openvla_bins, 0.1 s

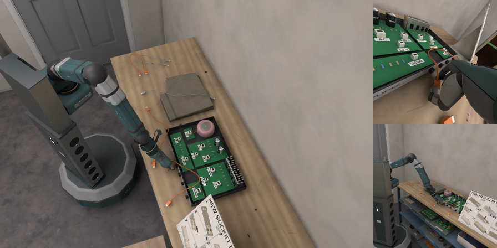R -91 215 1545, 16 46 87, 65 62 -44, 0, tips 16 36 106, 19 56 108, 6 45 63. Base. Camera 1410, 0 -55 -83

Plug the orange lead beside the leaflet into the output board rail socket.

128 128 128 128 128 128 0 128 123 130 127 132 130 128 128 128 128 128 128
